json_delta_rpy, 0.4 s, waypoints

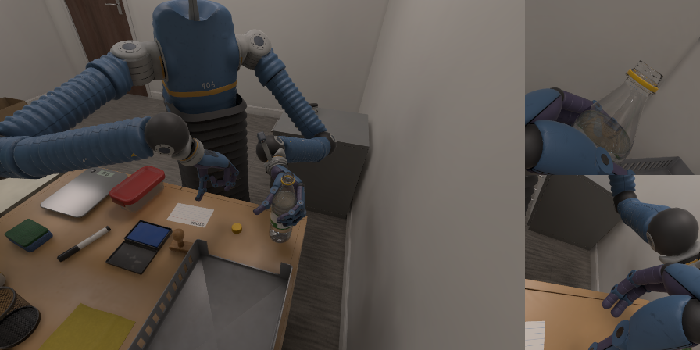R 617 -169 124, 1 -6 -100, -17 98 -6, 68, tips 15 0 143, 24 83 142, 6 83 142, -9 31 71. L 798 -75 159, 60 -77 -21, -79 -62 0, 46, tips 14 0 144, 22 -65 141, 6 -57 141, -11 -69 137. Camera 1141 -300 609, -68 38 -63, 47 88 2

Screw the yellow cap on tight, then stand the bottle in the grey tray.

{"right": {"position": {"x": 30.9, "y": 19.4, "z": -6.9}, "thumb": {"thumb_x": 0.1, "thumb_y": 0.1, "thumb_z": 0.2}, "index": {"index_x": 0.1, "index_y": 0.5, "index_z": 0.1}, "middle": {"middle_x": 0.8, "middle_y": -0.1, "middle_z": -0.4}}, "left": {"position": {"x": -4.7, "y": 13.5, "z": 0.4}, "rotation": {"roll": 0.7, "pitch": 0.0, "yaw": 4.2}, "grip": 0.27, "thumb": {"thumb_x": 0.8, "thumb_y": -8.0, "thumb_z": 1.2}, "index": {"index_x": -0.2, "index_y": 4.8, "index_z": -1.3}, "middle": {"middle_x": -0.5, "middle_y": 3.2, "middle_z": -1.2}, "ring": {"ring_x": 0.2, "ring_y": 3.6, "ring_z": -1.0}}}
